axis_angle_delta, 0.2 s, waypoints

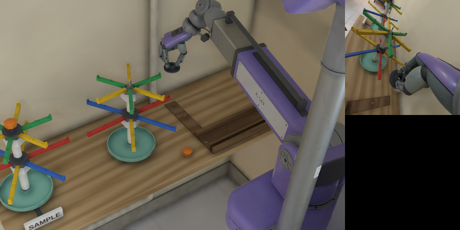R 696 -9 277, 0 -1 -100, 50 86 -1, 16, tips 15 30 122, 24 63 123, 6 60 123, -8 28 66, -17 31 57. Base. Camera -457 808 1297, 61 -44 -66, -56 -83 3

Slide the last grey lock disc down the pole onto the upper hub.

position: -1.0 4.0 4.4; rotation: 0.91 0.37 0.19 0.4; gripper: 0.1; thumb: 0.1 1.5 -0.5; index: -0.1 -0.5 -0.1; middle: 0.0 -0.8 -0.3; ring: 0.0 0.0 -0.1; little: 0.0 0.0 0.1
base: 0.0 0.0 0.0
